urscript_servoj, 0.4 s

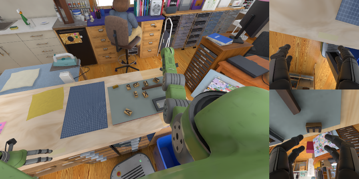R joints 33 49 24 20 9 -111 33, 529 -627 72, -23 -39 -89, 86 -51 0, 59, tips 18 -37 146, 18 38 146, -18 38 147, -18 -37 146. L joints 38 -41 92 65 67 -156 119, 342 403 90, 0 0 -100, 0 -100 0, 126, tips 18 74 147, 18 -74 147, -18 -74 147, -18 74 147. Torso joints 780. Base. Head -26 51. Camera 102 -34 700, 56 -27 -78, -44 -90 0
servoj([0.5799, 0.8468, 0.4232, 0.3498, 0.1624, -1.9429, 0.5709]) # right
rq_move(137) # right
set_thumb([0.018, -0.037, 0.146]) # right
set_index([0.018, 0.038, 0.146]) # right
set_middle([-0.018, 0.038, 0.147]) # right
set_ring([-0.018, -0.037, 0.146]) # right
servoj([0.6707, -0.7234, 1.6098, 1.1348, 1.1708, -2.7245, 2.0704]) # left
rq_move(0) # left
set_thumb([0.018, 0.074, 0.147]) # left
set_index([0.018, -0.074, 0.147]) # left
set_middle([-0.018, -0.074, 0.147]) # left
set_ring([-0.018, 0.074, 0.147]) # left
set_torso([0.780])
set_base([0.000, 0.000, 0.0000])
set_head([-0.4513, 0.8963])

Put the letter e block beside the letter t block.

servoj([0.5768, 0.8868, 0.3194, 0.3320, 0.1122, -1.8411, 0.5599]) # right
rq_move(136) # right
set_base([0.000, 0.000, 0.0001])
